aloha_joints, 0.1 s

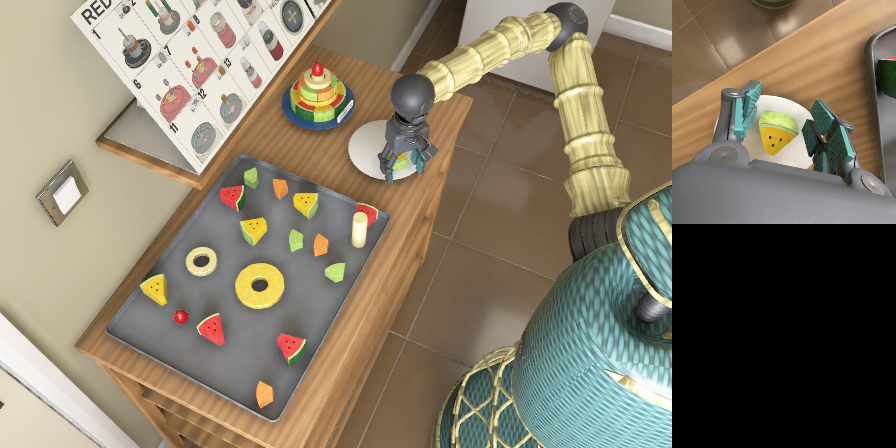R joints 138 71 64 127 -66 -97 111, 521 -337 906, -1 -1 -100, 83 55 -1, 65. Torso joints 380. Camera 481 570 2036, 11 -53 -84, -97 -22 1
[2.403, 1.232, 1.116, 2.220, -1.158, -1.700, 1.936, 0.58, 0.380]

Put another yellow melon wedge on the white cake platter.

[2.417, 1.224, 1.122, 2.211, -1.142, -1.710, 1.937, 0.58, 0.380]
